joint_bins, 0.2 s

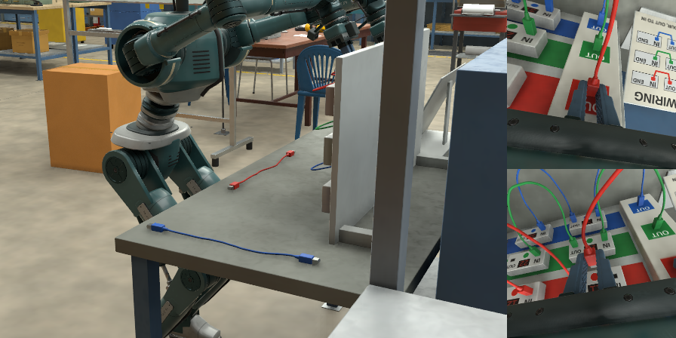R joints 116 10 -99 75 -89 81 -114, 572 -1 299, 47 0 -88, 1 100 1, 15. L joints 110 26 -94 69 -94 79 -137, 647 158 299, 48 -1 -88, 1 100 0, 15. Torso joints 311. Base. Camera 1134 -1693 555, -44 85 -29, 89 46 0

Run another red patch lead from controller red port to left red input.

128 128 128 128 128 128 128 0 128 128 128 127 128 129 128 0 128 128 128 128
